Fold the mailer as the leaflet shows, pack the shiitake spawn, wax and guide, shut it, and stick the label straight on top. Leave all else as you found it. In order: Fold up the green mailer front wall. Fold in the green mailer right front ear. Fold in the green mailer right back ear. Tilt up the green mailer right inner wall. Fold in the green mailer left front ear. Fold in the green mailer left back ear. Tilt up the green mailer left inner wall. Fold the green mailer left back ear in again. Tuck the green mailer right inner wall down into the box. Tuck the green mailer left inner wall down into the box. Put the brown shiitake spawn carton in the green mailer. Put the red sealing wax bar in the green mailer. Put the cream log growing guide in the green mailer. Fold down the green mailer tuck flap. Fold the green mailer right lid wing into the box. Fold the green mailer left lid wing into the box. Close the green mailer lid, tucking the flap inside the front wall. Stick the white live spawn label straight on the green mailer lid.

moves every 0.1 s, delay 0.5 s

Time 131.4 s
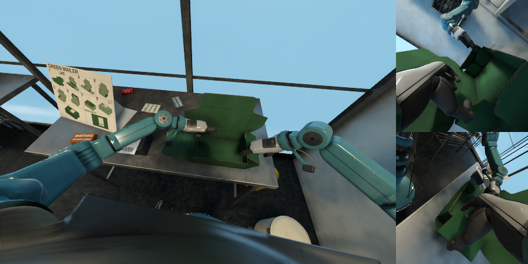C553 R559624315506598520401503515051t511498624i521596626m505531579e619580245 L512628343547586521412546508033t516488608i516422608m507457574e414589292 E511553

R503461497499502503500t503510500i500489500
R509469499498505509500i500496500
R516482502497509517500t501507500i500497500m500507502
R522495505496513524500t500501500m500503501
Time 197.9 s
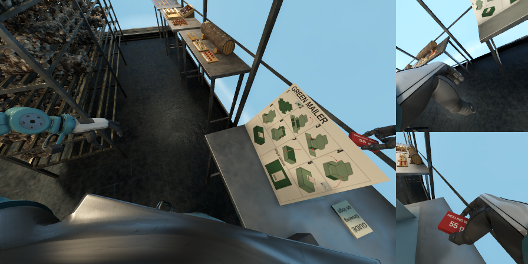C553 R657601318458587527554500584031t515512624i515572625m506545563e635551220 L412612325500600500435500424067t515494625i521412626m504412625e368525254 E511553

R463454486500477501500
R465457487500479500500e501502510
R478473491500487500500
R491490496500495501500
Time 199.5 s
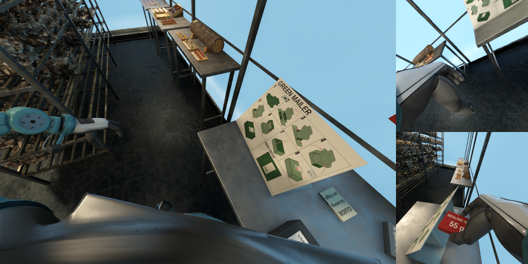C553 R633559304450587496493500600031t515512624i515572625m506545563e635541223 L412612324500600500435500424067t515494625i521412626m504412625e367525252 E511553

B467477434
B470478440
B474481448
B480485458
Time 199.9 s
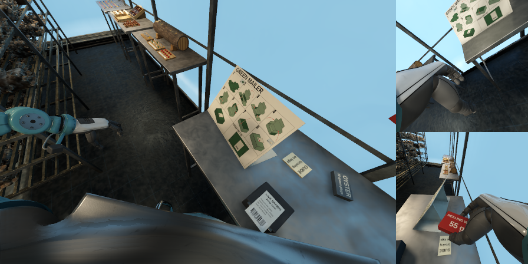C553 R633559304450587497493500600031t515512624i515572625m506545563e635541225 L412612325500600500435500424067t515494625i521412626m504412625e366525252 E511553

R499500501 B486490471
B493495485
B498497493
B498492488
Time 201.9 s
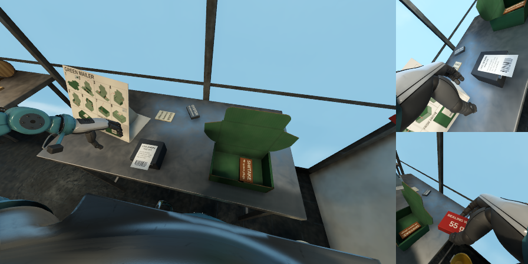C553 R633559304450586497493499600031t515512624i515572625m506545563e634541223 L412612325500600500435500424067t515494625i521412626m504412625e366525252 E511553

hold
hold
R476513502500501500500
R450527505500503500500
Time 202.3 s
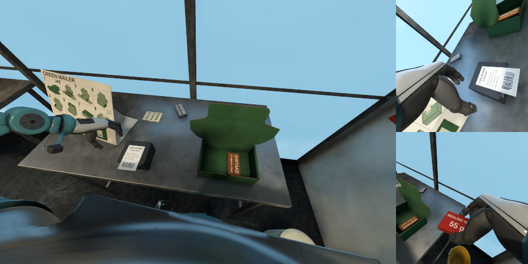C553 R633559304450586497493500600031t515512624i515572625m506545563e636541219 L412612325500600500435500424067t515494625i521412626m504412625e368525254 E511553

R439533505500503500500
R440533505500504500500
R441533506500504501500
R441533506500503501500
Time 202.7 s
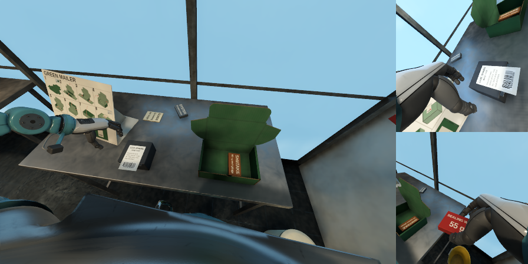C553 R632560305450587497493499600031t514512624i515572625m506545563e636541219 L412612325500600500435500424067t515494625i521412626m504412625e368525254 E511553

R440533505501503500500
R440532505501503500500
R440532506500503501500e497554524
R441532507500504500500e491558530
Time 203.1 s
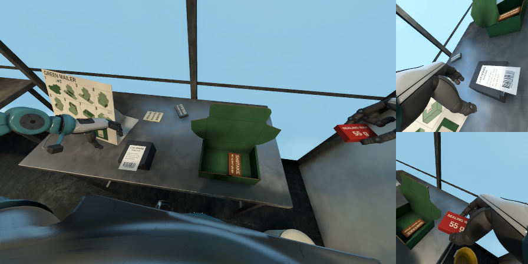C553 R607574307451587499498501600031t514512624i515572625m506545563e635531212 L412612325500600500435500424067t515494625i521412626m504412625e368525254 E511553

R441532507501504500500e483561531
R442531506501504500500
R442531506501504500500
R442532506501503500500
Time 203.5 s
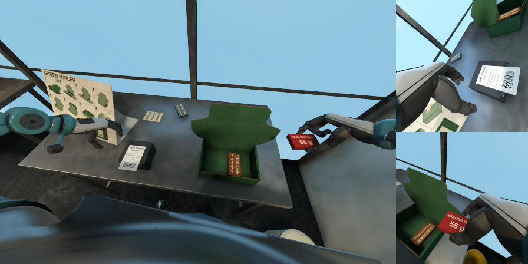C553 R581588309450587501502501600031t514512624i515572625m506545563e636543217 L412612325500600500435500424067t515494625i521412626m504412625e368525254 E511553

R442533506500503500500
R443533505500504500500
R451534504
R462536503500502500500
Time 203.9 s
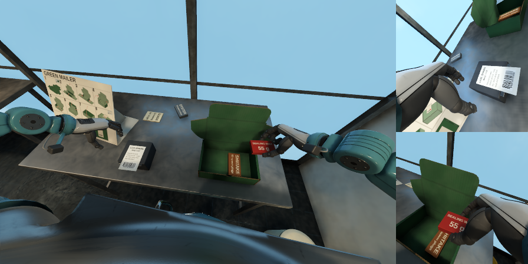C553 R556602312450587504507500600031t514512624i515572625m506545563e629569230 L412612325500600500435500424067t515494625i521412626m504412625e368525254 E511553

R479539502e479517496
R492542501e490510491
R499541501501500500500e494507489
R500536500e494506490
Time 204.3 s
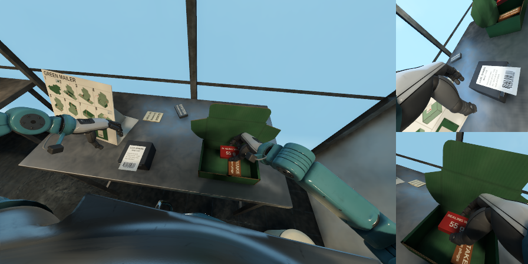C553 R531617314450586506512500599031t514512624i515572625m506545563e609592240 L412612325500600500435500424067t515494625i521412626m504412625e368525254 E511553

R500528499e495504493
R500519500
R501510500
hold
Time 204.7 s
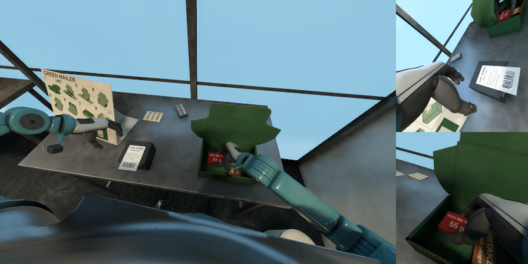C553 R523634315450586506514501599031t514512624i515572625m506545563e599601239 L412612325500600500435500424067t515494625i521412626m504412625e368525254 E511553

hold
hold
Rt501511499i502489498
Rt500504500i500496500
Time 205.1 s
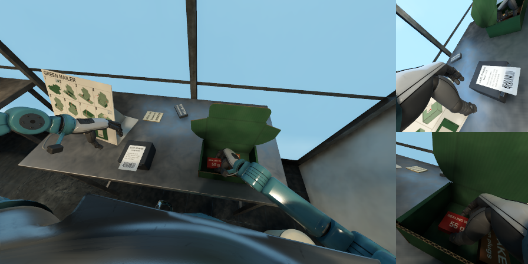C553 R523645315450586507514500599031t514512624i515572625m506545563e597603236 L412612325500600500435500424067t515494625i521412626m504412625e368525254 E511553

Rt500499500i500501500
Rt500499500i500501500
Rt500498500i500502500
Rt500498500i500502500
Rt500495500i500508500m500499502
Rt500492500i500514500m500499506
Rt500494500i500514499m500498507
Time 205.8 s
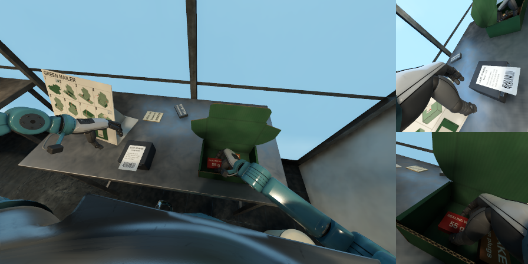C553 R523645315450586507514500599033t515511624i515574625m506545563e597603236 L412612325500600500435500424067t515494625i521412626m504412625e368525254 E511553

Rt500498500i501510499m500499507
R500498500i500501500m500500506
R500489500t500501500i500497500
R500477500t500502500
R500468500t500503500i500497500
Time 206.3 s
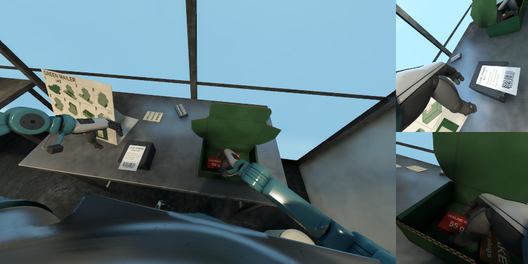C553 R523645315450586507514500599041t515506624i515581626m506544565e597603236 L412612325500600500435500424067t515494625i521412626m504412625e368525254 E511553

R500461500t500504500m500500501
R500454501
R500455500e504492519
R500471500e503494514
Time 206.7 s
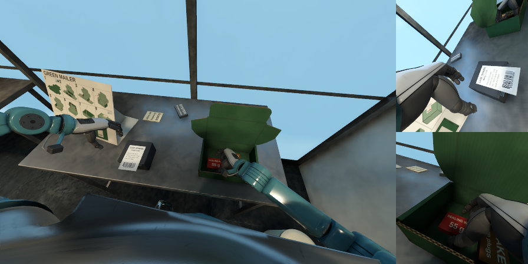C553 R523643315450586507514500599047t515504624i515588625m506543573e597602236 L412612325500600500435500424067t515494625i521412626m504412625e368525254 E511553

R500490500e501497506
hold
R499500500500500500500
hold
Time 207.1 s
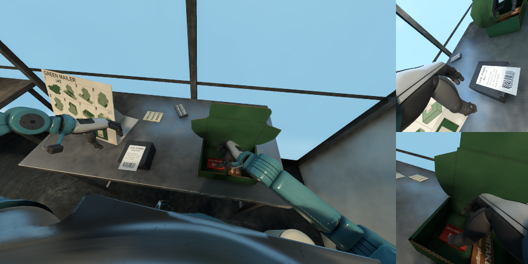C553 R523627315450586507514500599042t515507624i515585625m506543574e599600240 L412612325500600500435500424067t515494625i521412626m504412625e368525254 E511553

R503500499500500499500 L501500498t500504500i500496500m500496500
R519498496500497496500 L508500488500497500500t500509500i500491500m500491500
R536495493501494493500 L516499476500493500500t500511500i500489500m500489500
R547493491501492491500 L520500485500492500500e500500496
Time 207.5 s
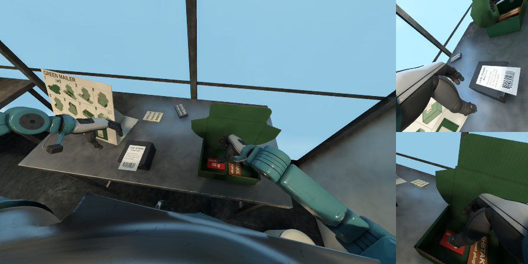C553 R523619315450586507514500599041t515508624i515585625m506543574e600599244 L412612325500600500435500424067t515494625i521412626m504412625e368525254 E511553

R553492489500491490500 L518505514500491500500
R556492489500491489500 L513511542501490500500
R557492489501491488500 L511513556501490500500
R558492488501491488500 L511513559500489500500
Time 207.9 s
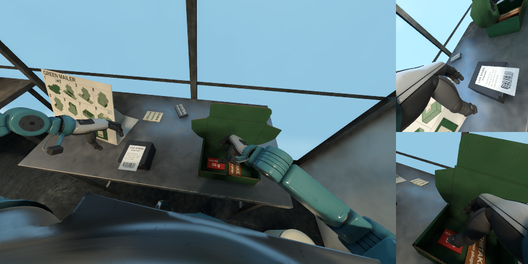C553 R526619314453588506512499599041t515508624i515585625m506543574e603597243 L413612322500600500436500423075t515498625i521408626m504408625e369523253 E511553

R558492488501490488500 L511512559500489500500
R558492488500490489500 L511512559501490500500
R558492488500491489500 L510513559501490500500
R558492488501491488500 L510514559501490500500e530533539
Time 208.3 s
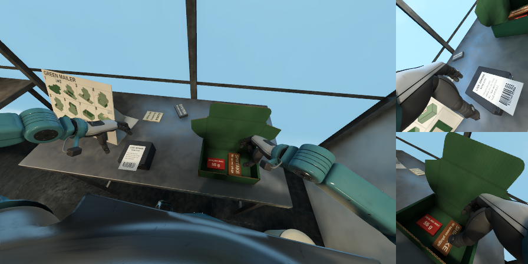C553 R549616310466594502499497600041t515508624i515585625m506543574e620582236 L421614327500600501447501415090t515506625i521400626m504401625e368531257 E511553

R558493488501491488500 L511513559501490500500e535528540
R547494490500492490500 L511513560501489501500e541524540
R524497495500496495500 L511514560501489501500
L508511548501492500500
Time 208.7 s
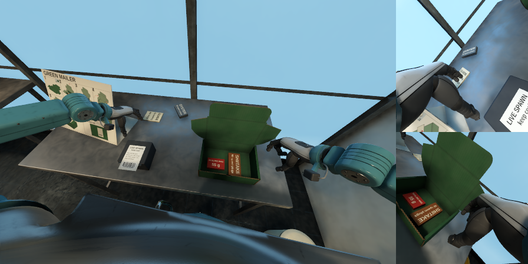C553 R575612304482598500484497599041t515508624i515585625m506543574e633559224 L425620352501600500460501408090t515506625i521400626m504401625e374551274 E511553

R500501500 L504506524501496500500
hold
hold
hold
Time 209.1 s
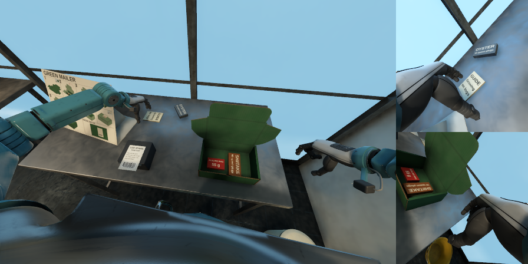C553 R599609299499600500472499596041t515508624i515585625m506543574e636539214 L430626377501600500475501403090t515506625i521400626m504401625e389564291 E511553

R500500500
hold
L498500501
hold
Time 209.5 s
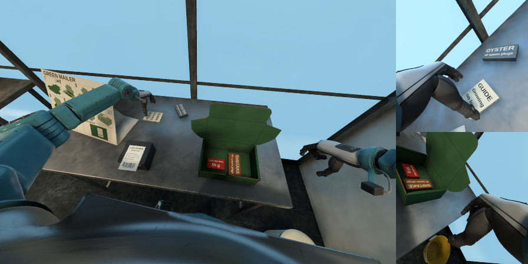C553 R600609299500600500471500596041t515508624i515585625m506543574e636538213 L433628390501600501483501402090t515506625i521400626m504401625e400567300 E511553

L499500501
hold
hold
L502515501
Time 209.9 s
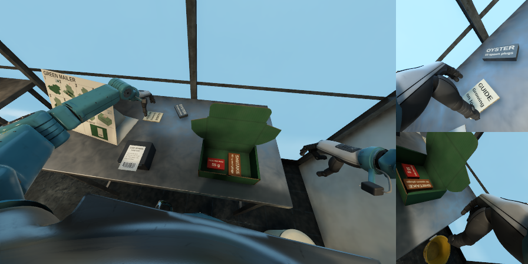C553 R600609299500600500471500596041t515508624i515585625m506543574e636538213 L432629390501600501483502402090t515506625i521400626m504401625e400567300 E511553

L503530503
L503534502
L502528501500499500500
L501523501
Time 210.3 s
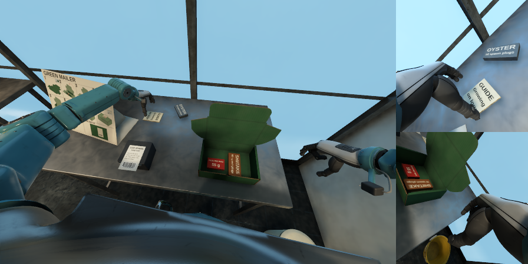C553 R600609299500600500471500596041t515508624i515585625m506543574e636538213 L432629390501600502483502402090t515506625i521400626m504401625e400567300 E511553

R500500500 L500519500
L500511500
hold
L500501500
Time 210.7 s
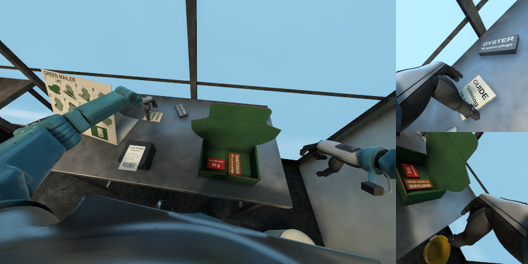C553 R600609299500600500471500596041t515508624i515585625m506543574e636538213 L433640391501600501483501402090t515506625i521400626m504401625e405572301 E511553

hold
Lt500498500i500502500m500503501
Lt500496500i500504500m500506501
Lm500505500
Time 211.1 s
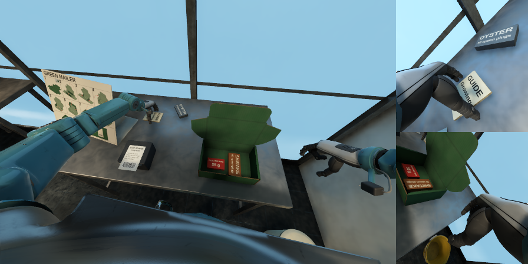C553 R600609299500600500471500596041t515508624i515585625m506543574e636538213 L433646391501600502483502401091t515506625i521400626m504401625e409575301 E511553

Lt500496500i500504500
Lt500496500i500504500m500505500
Lt500495500m500505500
Lt500495500i500503500m500505500
Lt500495500i500503500m500505500
Lt500494500i500503500m500505500
Lt500494500i500503500m500505500
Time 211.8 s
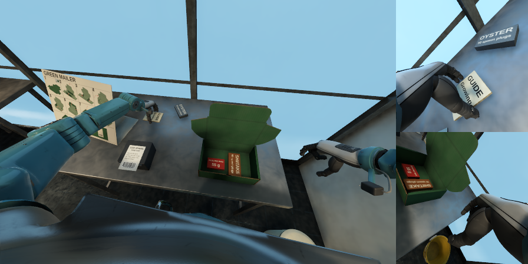C553 R600609299500600500471500596041t515508624i515585625m506543574e636538213 L433646391501600502483502401083t515503624i521406626m504405625e409575301 E511553

Lt500494500i500504500m500505500
Lt500499500m499500500
Lt500497501i500499500
Lt500491501i500502500m500502500
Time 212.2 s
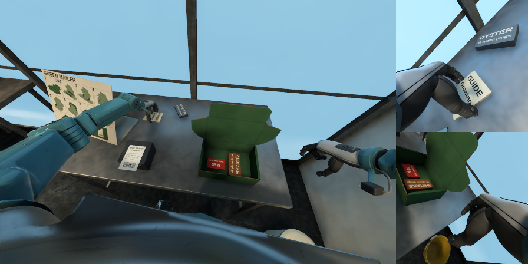C553 R600609299500600500471500596041t515508624i515585625m506543574e636538214 L433646391501600501483501401075t515500624i521410626m504411625e409575301 E511553

Lt500486501i500506500m501504500
Lt500484500i500508500m501506500
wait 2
L500501500
L500495500
L500486500
L500474501501500500500
L500466500
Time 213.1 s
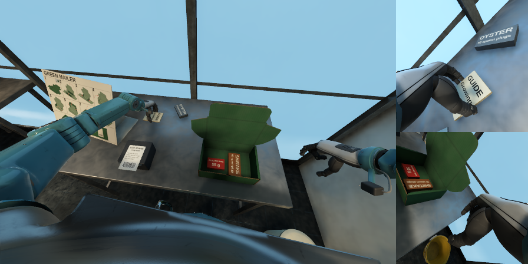C553 R600609299500600500471500596041t515508624i515585625m506543574e636538214 L433646391501600501483501401069t515497624i521412626m504412625e409575302 E511553

L500462500e485482500
L500463500
L500477500
L500492500
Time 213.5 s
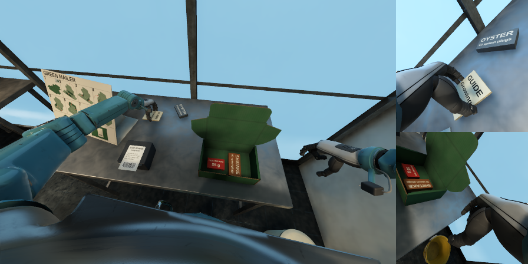C553 R600609299500600500471500596041t515508624i515585625m506543574e636538213 L433642391500600501483501401069t515496624i521412626m504412626e407574301 E511553

hold
L500500500
L502500496500502500500
L512495475500509500500
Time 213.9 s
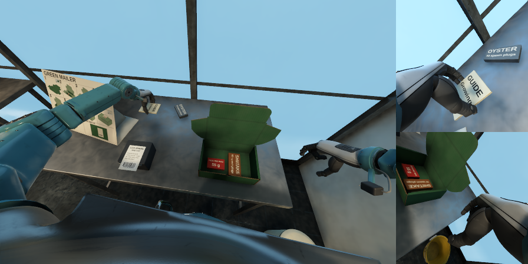C553 R600609299500600500471500596041t515508624i515585625m506543574e636538213 L433627391500600502483502401069t515496624i521412626m504412626e401567301 E511553

L523490451500516500500
L528488439500519500500
L529488438499520500500
L530488439499521500500t502486500
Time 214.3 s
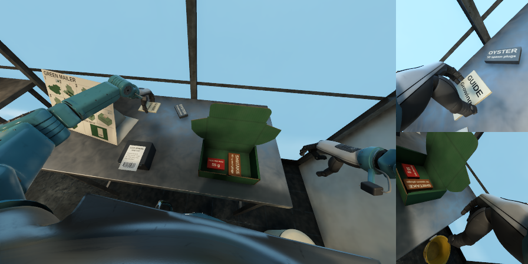C553 R600609299500600500471500596041t515508624i515585625m506543574e636538213 L433626391501600502483502401069t515496624i521412626m504412626e401567300 E511553

L531489439499521500500
L534491441499521500500
L539493444499521499500
L545496449499520499500e504503504
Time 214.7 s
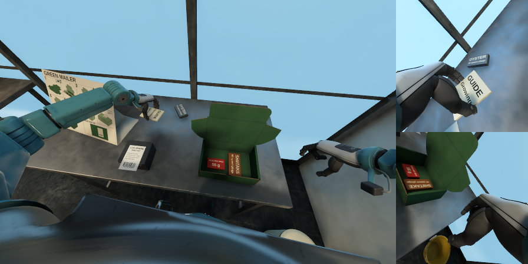C553 R600609299500600500471500596041t515508624i515585625m506543574e636538214 L443622371500600503461503408069t515496624i521412626m504412626e390565292 E511553

L550498452499520500500e511509511
L552499454499521500500
L552500455499521500500
L554501461500520499500
